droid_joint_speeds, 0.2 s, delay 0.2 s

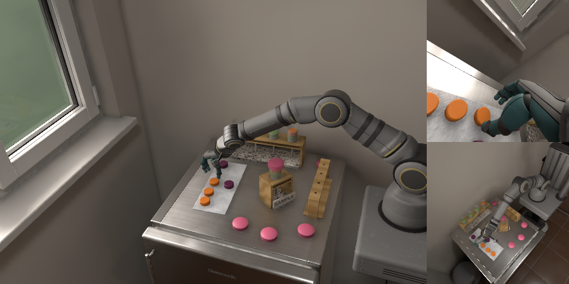R joints 11 54 16 68 -49 31 54, 675 -44 56, 0 0 -100, 92 -40 0, 46, tips 12 10 105, 18 68 105, 3 69 106. Torso joints 574. Base. Camera 177 933 906, 37 -75 -55, -92 -39 -8

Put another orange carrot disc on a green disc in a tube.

[0.05, 0.10, 0.11, -0.01, -0.25, -0.01, 0.18, 0.44, 0.000, 0.000, 0.000, 0.000, 0.000, 0.000, 0.000, 0.000, 0.000, 0.004, 0.000, 0.000, 0.00]
